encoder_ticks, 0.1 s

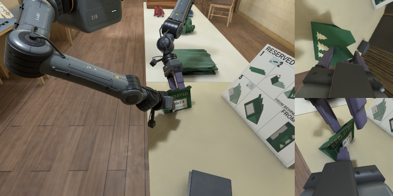R joints 79 48 -111 94 -17 19 35, 528 -102 47, 16 77 -62, 94 8 34, 0. L joints 95 21 -120 110 -23 -39 -145, 522 -47 101, 59 -45 -67, 54 -40 74, 67. Torso joints 626. Base. Camera 760 -682 580, -41 66 -63, 84 54 2
2947,2594,784,3122,1854,2259,2451,0,3128,2284,677,3298,1781,1609,394,67,626,0,0,2048

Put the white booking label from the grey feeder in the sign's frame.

2947,2594,785,3124,1853,2258,2451,13,3126,2284,675,3298,1783,1608,392,66,626,0,0,2048
